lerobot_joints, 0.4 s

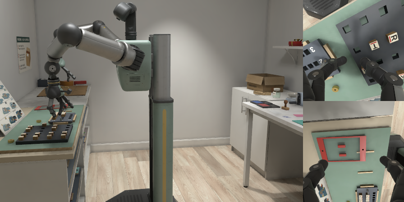R joints 144 49 -147 99 -75 30 -54, 512 -411 202, -1 0 -100, -100 -1 1, 100, tips 0 -59 145, 23 101 130, 0 58 147, -23 102 129. L joints 114 37 -115 118 -71 14 50, 455 160 96, -3 -4 -100, 50 87 -5, 24, tips 0 22 145, 23 -102 130, 0 -20 147, -23 -103 129. Torso joints 659. Base. Camera 216 1772 454, -15 -97 -19, -99 16 0
{"right_j1.pos": 144.3, "right_j2.pos": 49.4, "right_j3.pos": -146.6, "right_j4.pos": 99.1, "right_j5.pos": -75.1, "right_j6.pos": 29.7, "right_j7.pos": -53.9, "right_grip.pos": 79, "right_thumb_x.pos": 0.0, "right_thumb_y.pos": -59.4, "right_thumb_z.pos": 145.4, "right_index_x.pos": 23.0, "right_index_y.pos": 101.3, "right_index_z.pos": 130.4, "right_middle_x.pos": 0.0, "right_middle_y.pos": 58.2, "right_middle_z.pos": 146.6, "right_ring_x.pos": -23.0, "right_ring_y.pos": 102.2, "right_ring_z.pos": 129.3, "left_j1.pos": 114.1, "left_j2.pos": 37.0, "left_j3.pos": -114.9, "left_j4.pos": 118.4, "left_j5.pos": -70.5, "left_j6.pos": 14.2, "left_j7.pos": 49.6, "left_grip.pos": 19, "left_thumb_x.pos": 0.0, "left_thumb_y.pos": 21.9, "left_thumb_z.pos": 144.9, "left_index_x.pos": 23.0, "left_index_y.pos": -102.3, "left_index_z.pos": 129.5, "left_middle_x.pos": 0.0, "left_middle_y.pos": -20.3, "left_middle_z.pos": 146.6, "left_ring_x.pos": -23.0, "left_ring_y.pos": -102.6, "left_ring_z.pos": 129.2, "t1.pos": 659.2, "forward.pos": 0.0, "left.pos": 0.0, "turn_left.pos": 0.0}

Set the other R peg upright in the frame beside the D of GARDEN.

{"right_j1.pos": 144.3, "right_j2.pos": 49.4, "right_j3.pos": -146.6, "right_j4.pos": 99.1, "right_j5.pos": -75.1, "right_j6.pos": 29.7, "right_j7.pos": -53.9, "right_grip.pos": 79, "right_thumb_x.pos": 0.0, "right_thumb_y.pos": -59.7, "right_thumb_z.pos": 145.3, "right_index_x.pos": 23.0, "right_index_y.pos": 103.2, "right_index_z.pos": 129.2, "right_middle_x.pos": 0.0, "right_middle_y.pos": 58.6, "right_middle_z.pos": 146.9, "right_ring_x.pos": -23.0, "right_ring_y.pos": 102.3, "right_ring_z.pos": 129.2, "left_j1.pos": 114.4, "left_j2.pos": 45.8, "left_j3.pos": -115.8, "left_j4.pos": 119.4, "left_j5.pos": -73.1, "left_j6.pos": 12.5, "left_j7.pos": 58.8, "left_grip.pos": 19, "left_thumb_x.pos": 0.0, "left_thumb_y.pos": 22.3, "left_thumb_z.pos": 144.9, "left_index_x.pos": 23.0, "left_index_y.pos": -102.1, "left_index_z.pos": 129.4, "left_middle_x.pos": 0.0, "left_middle_y.pos": -20.0, "left_middle_z.pos": 146.5, "left_ring_x.pos": -23.0, "left_ring_y.pos": -102.2, "left_ring_z.pos": 129.3, "t1.pos": 659.1, "forward.pos": 0.0, "left.pos": -0.1, "turn_left.pos": 0.0}
